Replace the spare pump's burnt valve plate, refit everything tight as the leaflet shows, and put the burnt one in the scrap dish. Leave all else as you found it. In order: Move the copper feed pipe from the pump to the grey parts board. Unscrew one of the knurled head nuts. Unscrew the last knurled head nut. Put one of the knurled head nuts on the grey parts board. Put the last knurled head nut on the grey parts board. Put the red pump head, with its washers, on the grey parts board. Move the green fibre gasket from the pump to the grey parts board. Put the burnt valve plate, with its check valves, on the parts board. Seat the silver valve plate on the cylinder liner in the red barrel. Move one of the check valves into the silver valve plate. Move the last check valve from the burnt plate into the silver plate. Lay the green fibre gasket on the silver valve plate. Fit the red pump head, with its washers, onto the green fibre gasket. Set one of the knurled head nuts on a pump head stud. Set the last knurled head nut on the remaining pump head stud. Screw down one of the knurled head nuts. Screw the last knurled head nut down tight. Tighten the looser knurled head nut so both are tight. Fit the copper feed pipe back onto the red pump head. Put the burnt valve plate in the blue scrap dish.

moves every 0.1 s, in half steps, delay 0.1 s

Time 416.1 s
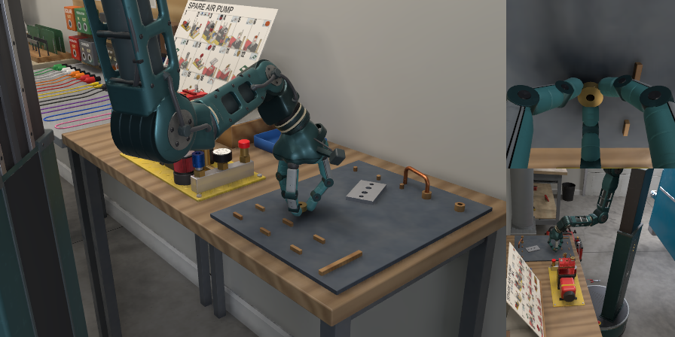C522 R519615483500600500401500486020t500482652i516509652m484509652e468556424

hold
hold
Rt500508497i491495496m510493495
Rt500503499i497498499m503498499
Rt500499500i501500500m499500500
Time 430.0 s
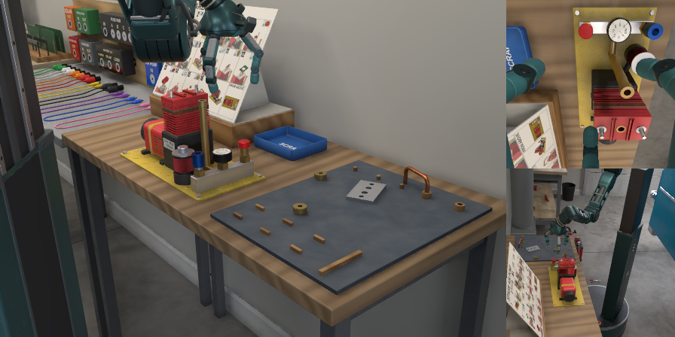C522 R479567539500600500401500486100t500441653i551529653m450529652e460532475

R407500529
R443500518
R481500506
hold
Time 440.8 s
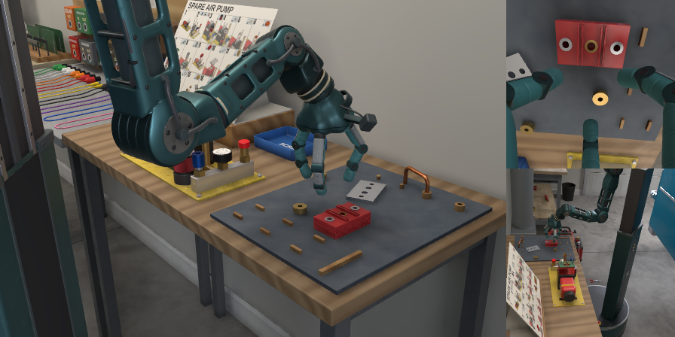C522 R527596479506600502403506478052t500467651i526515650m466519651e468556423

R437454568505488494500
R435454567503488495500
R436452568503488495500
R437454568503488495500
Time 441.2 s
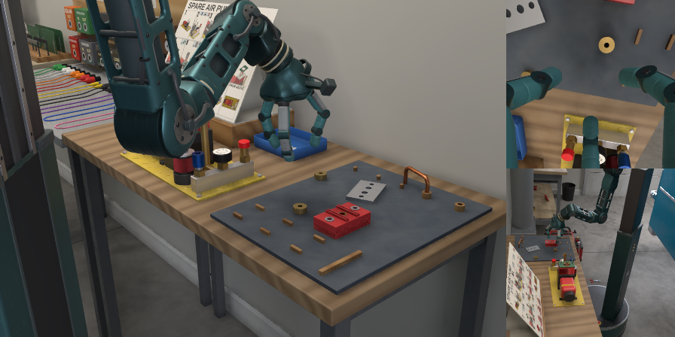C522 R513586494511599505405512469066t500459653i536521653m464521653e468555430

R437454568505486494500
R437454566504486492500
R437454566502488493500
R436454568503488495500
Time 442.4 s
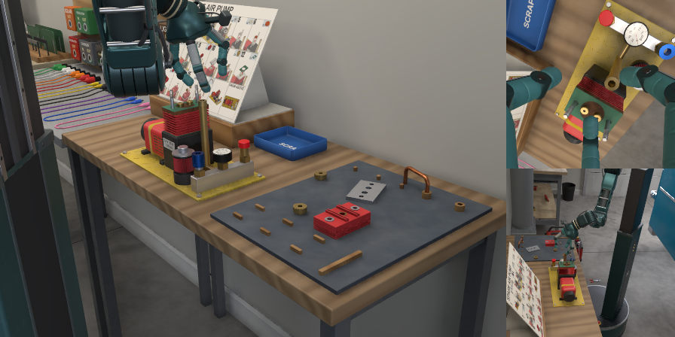C522 R470567542524596517422530445066t500459653i536521653m464521653e452541464

R459500542
R487500512502498499500
hold
hold
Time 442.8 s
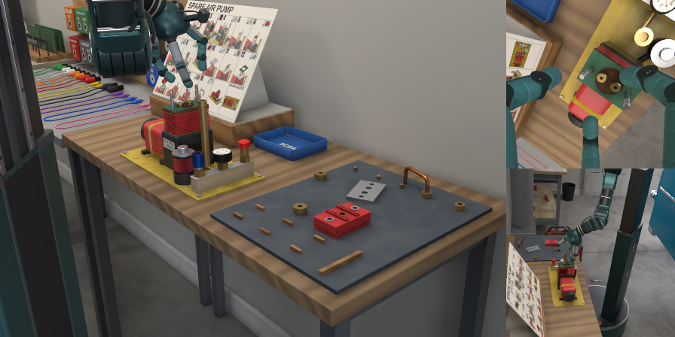C522 R462567550526595519425532442066t500459653i536521653m464521653e449538467

hold
R500516500
R501534502
R500542500
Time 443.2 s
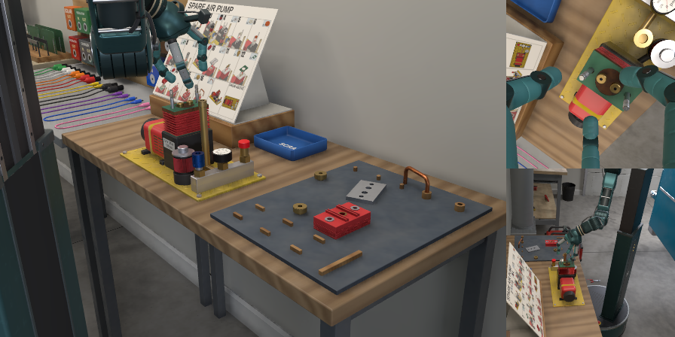C522 R463569549526595519425532442066t500459653i536521653m464521653e450538466

R500538500
R499530498
R500522500
R500516500
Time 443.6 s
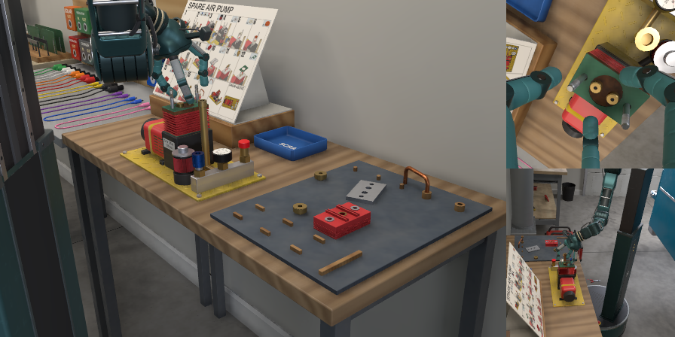C522 R463577549526595519425532442066t500459653i536521653m464521653e450539465

R500512500
R500506500
hold
hold
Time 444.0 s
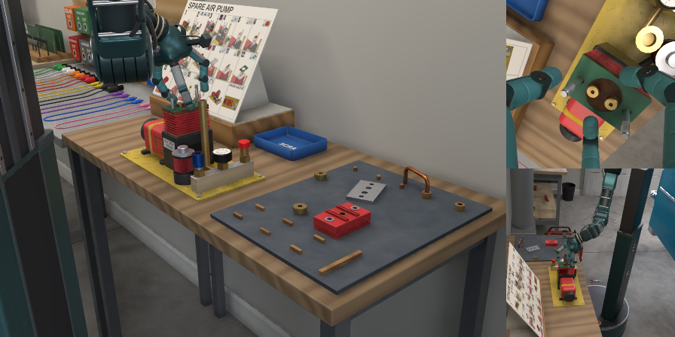C522 R463579550526595520425532442066t500459653i536521653m464521653e450540464

Ri498499501m503498501
hold
Ri497498501m503498500
Ri497498500m504498500
Ri496498500m504498500
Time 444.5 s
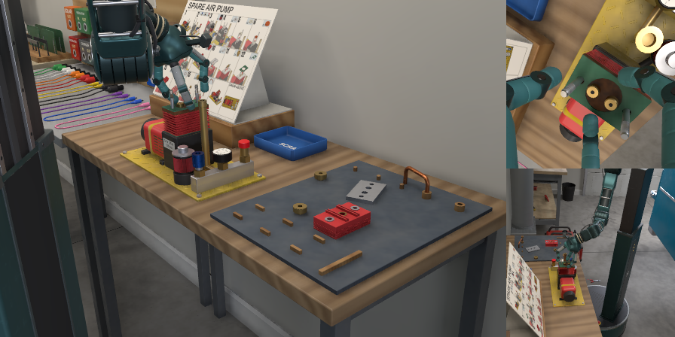C522 R463579550526595520425532442062t500459653i534519654m467519654e450540464

Ri496498500m504498500
Ri496498500m504498500
Ri496498500m505497499
Ri496498499
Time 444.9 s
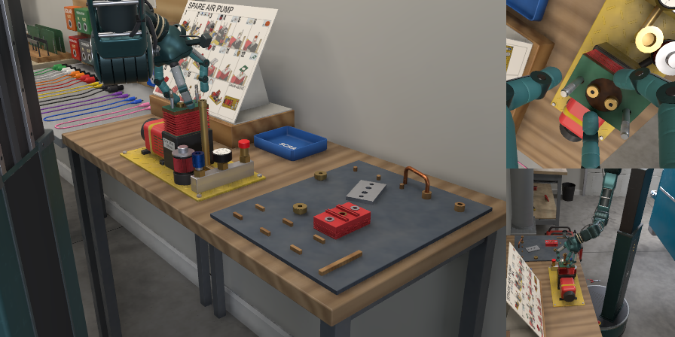C522 R463579550526595520425532442057t500459653i530517654m470517654e450540464

Ri495497499
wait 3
R500498500
R500496500
R500492500
R500484500
R500478500
R500476500
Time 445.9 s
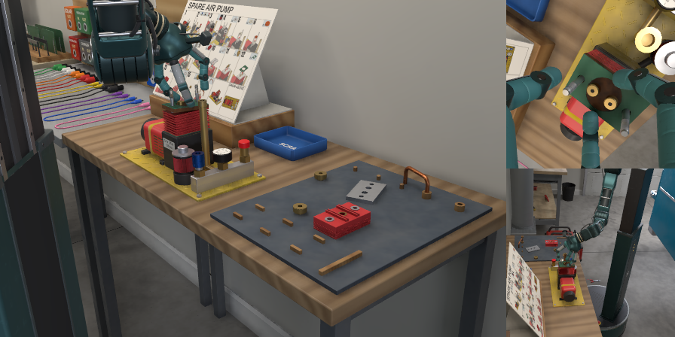C522 R463577550526595520425532442055t500459653i529517654m471516654e450539465

R500476500
R500474500m503498499
R500476500
R500486500
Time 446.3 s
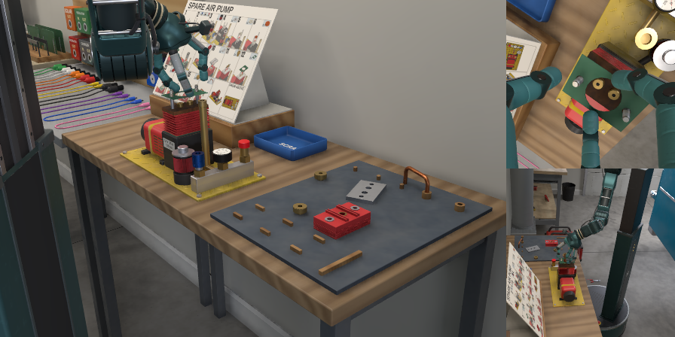C522 R463571550526595520425532442055t500459653i529517654m471516654e450539466

hold
hold
R499480498
R504464492
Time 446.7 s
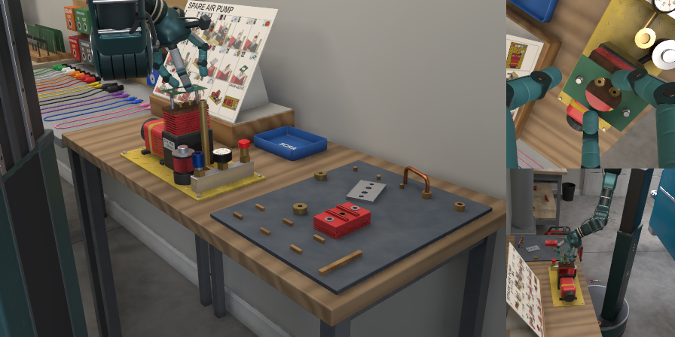C522 R463570549526595519425532442055t500459653i529517654m471516654e450538466

R519470467
R538486434
R548496414
R552502406
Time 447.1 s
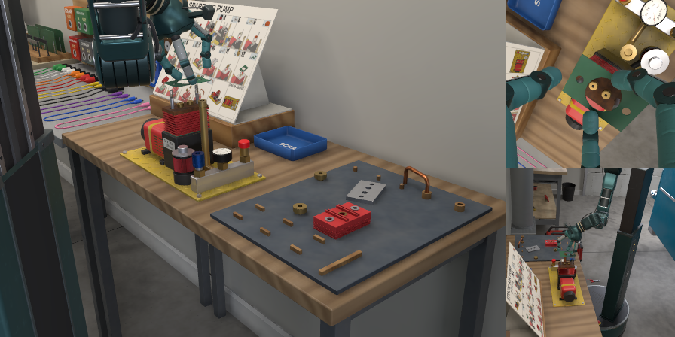C522 R468564540525595520425532442055t500458653i529516654m471516654e453545457

R552508406499500498500
R551516409
R546532414499502498500
R544550419
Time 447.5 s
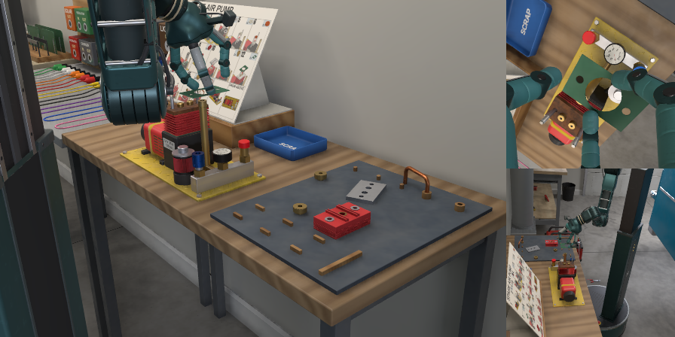C522 R479567520526594520426533442055t500458653i529516654m471516654e459553439

R540566429
R538576434
R535582439
R533584439
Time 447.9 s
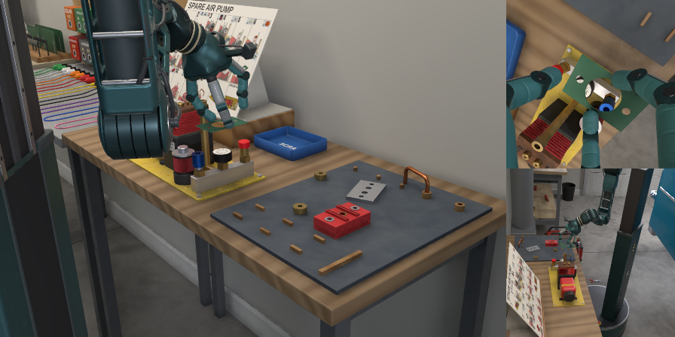C522 R487582504526594520425533442055t500458653i529516654m471516654e462557418

R531584440499502498500
R531582440
R531580444
R526574450
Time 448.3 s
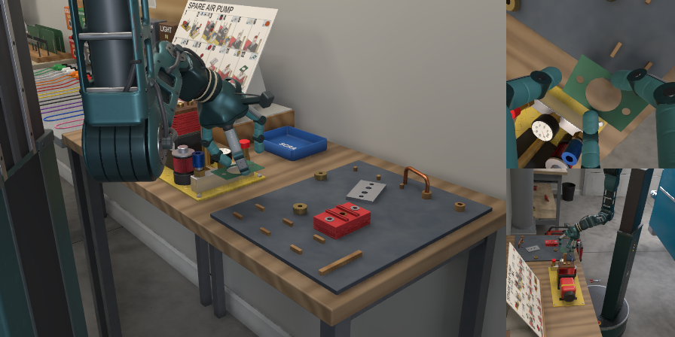C522 R494600491527594519425533443055t500458653i528516654m471516654e461556402

R516550470
R507524489
R501512497
R500510500
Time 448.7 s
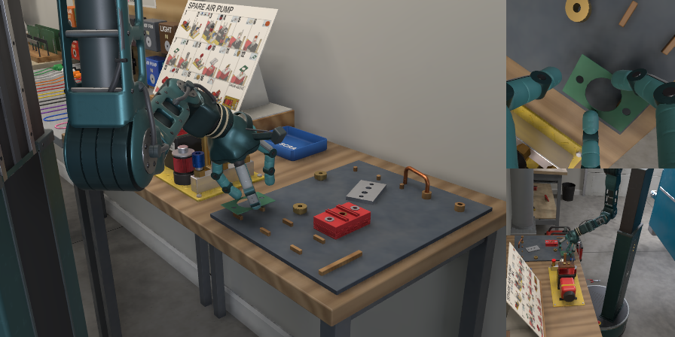C522 R497609485527594519425533443055t500458653i528516654m472516654e460555398

R500510500
R500508500
R500506500
R500502500
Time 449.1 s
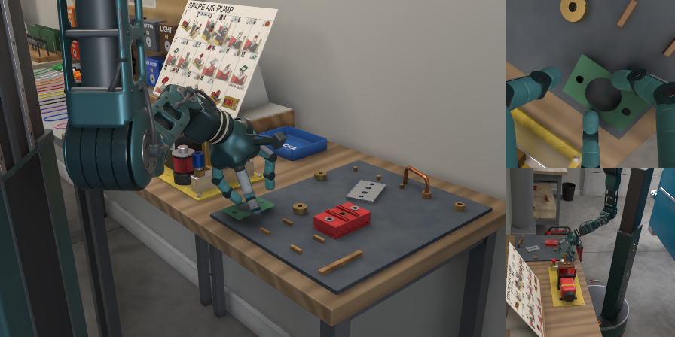C522 R497611485527594519425534443055t500458653i528516654m471516654e460555399

hold
hold
Rt500499500i503502500m497502500
hold
hold
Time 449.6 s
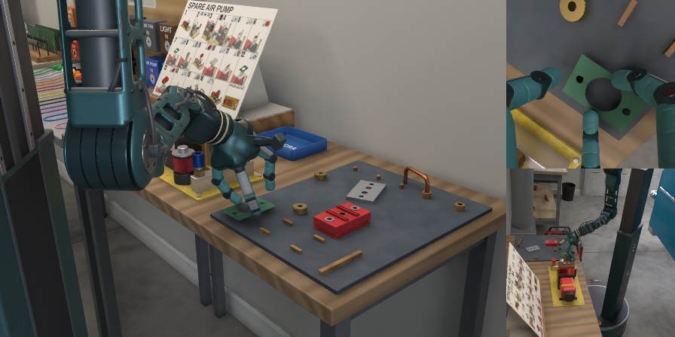C522 R497612485527594519425533443056t500458653i529517654m471517654e460555399

Ri503502500m497502500
hold
Ri502501499m498501499
Ri502501499m498501499
Ri502501499m498501499
Ri503502500m497502500
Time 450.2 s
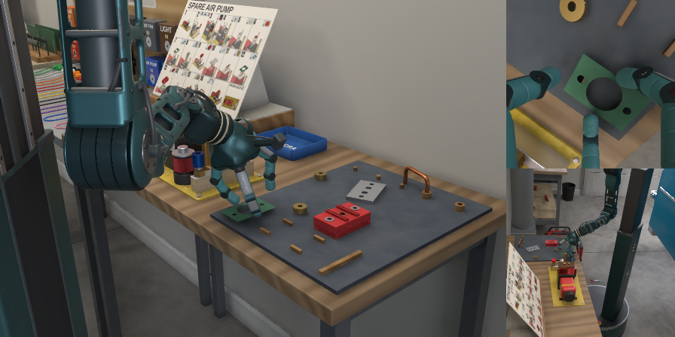C522 R497612485527594519425533443064t500458653i534520653m466520653e460555399

Ri503502500
Rm498501500
hold
R500496500
R500478500
R497458505
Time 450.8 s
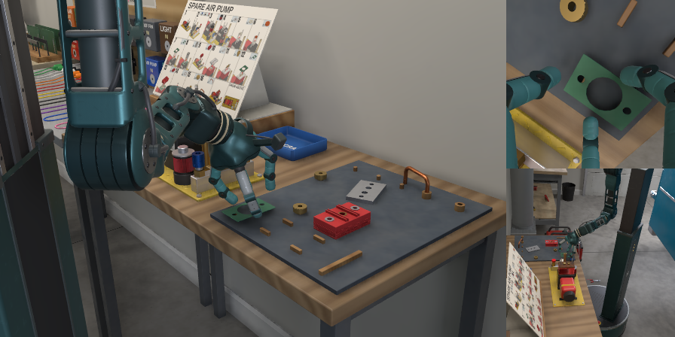C522 R497611485527594519425533443068t500458653i537521653m464521653e460555398

R492442515499502503500
R484434528499506504500
R475432546498512507500
R468430558497514509500
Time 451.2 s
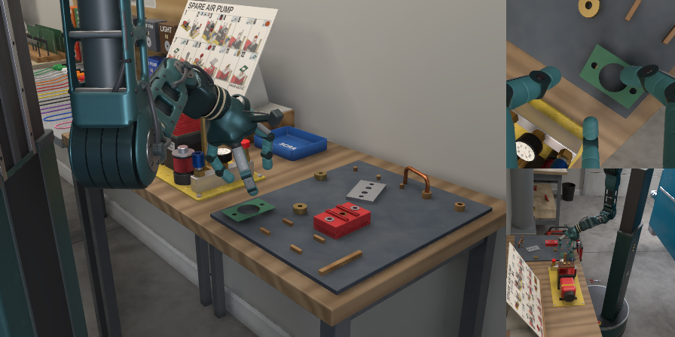C522 R495598489526595518422532445068t500458653i537521653m464521653e462556406

R467430563495514510500
R465430563495514510500
R465430561495516510500
R465432561495516510500
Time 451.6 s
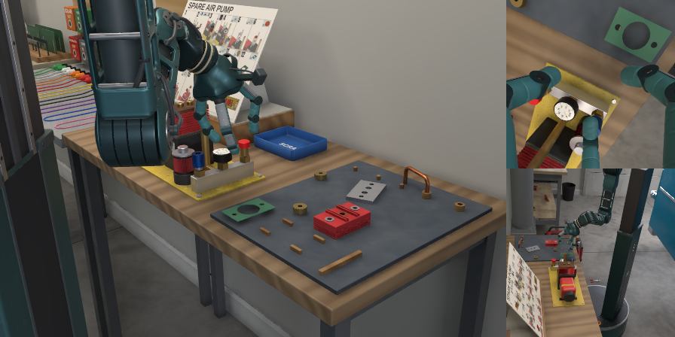C522 R487583503521597513415524454068t500458653i537521653m464521653e462556429

R464436566495514510500
R461446571495516510500
R457462576495518512500
R452476582496520514500
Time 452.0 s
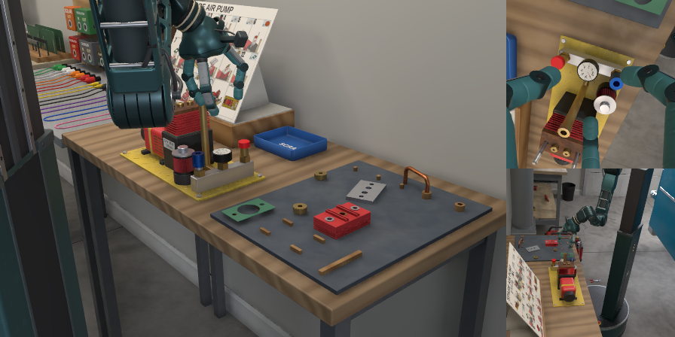C522 R479570517514599507408516464068t500458653i537521653m464521653e459548453

R453488584494522514500
R452496586494522514500
R452500586496520514500
R456500579497518511500
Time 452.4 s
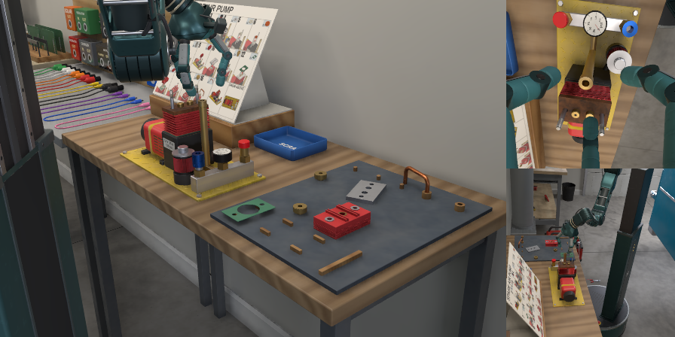C522 R468568536505600501402505479068t500458653i537521653m464521653e455533473

R473500548499512509500
R490500516
R500500500
hold
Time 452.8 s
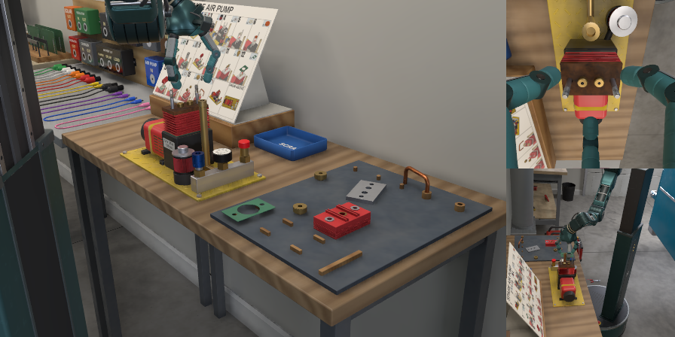C522 R463568545500600499401500486068t500458653i537521653m464521653e454527479

Rt500506500i495497500m490506500
Rm486508500
Rm488507500
Rt500501500
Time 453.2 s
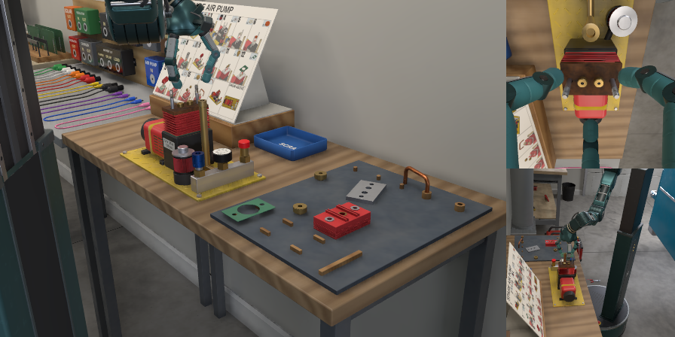C522 R463568545500600500401500486069t500463653i533519653m454527653e454527479

hold
hold
hold
hold
